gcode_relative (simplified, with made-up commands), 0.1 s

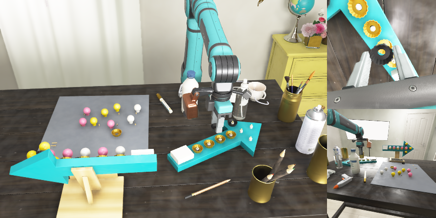R 677 256 115, 0 -1 -100, 86 51 0, 38. Camera 1551 369 834, -75 -27 -60, -33 94 0

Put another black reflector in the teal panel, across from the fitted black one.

G91 G1 X-11.7 Y21.7 Z-0.9 A0.0 B0.0 C0.0 S34.2
